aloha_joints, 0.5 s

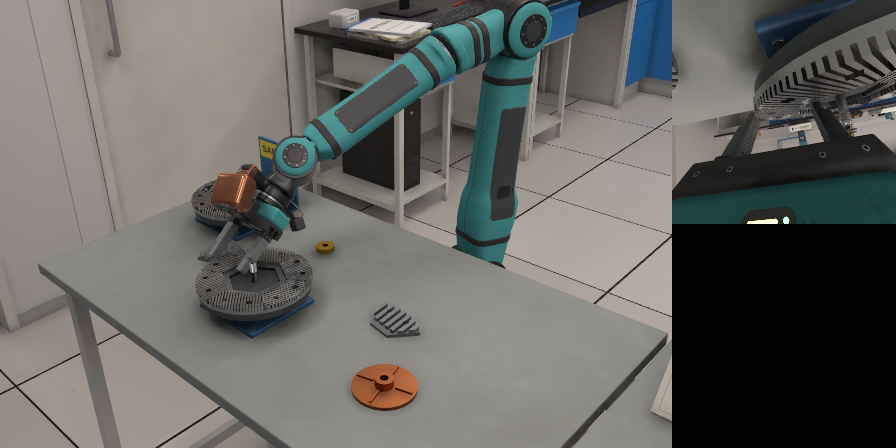R joints 27 -12 127 43 20 -52, 623 -229 67, 78 -13 -62, 17 99 0, 72. Camera 1467 632 753, -72 -52 -46, -57 82 -4
[0.473, -0.216, 2.210, 0.749, 0.350, -0.910, 0.66]

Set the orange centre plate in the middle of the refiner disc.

[0.386, -0.264, 2.113, 0.591, 0.488, -0.753, 0.43]
